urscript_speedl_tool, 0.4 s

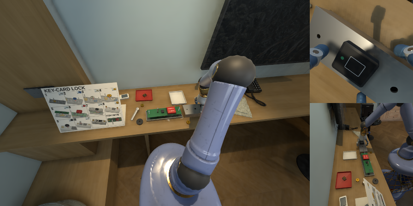R 353 647 483, 30 95 3, -95 30 -11, 109, tips 0 -63 147, 54 31 147, -54 31 147. Camera 701, 0 78 63, 100 0 0

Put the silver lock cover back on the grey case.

speedl(in_tool([0.002, 0.005, 0.019, 0.00, 0.00, 0.00]), a=5)
rq_move(58)
set_thumb([0.000, 0.000, 0.000])
set_index([0.000, 0.000, 0.000])
set_middle([0.000, 0.000, 0.000])
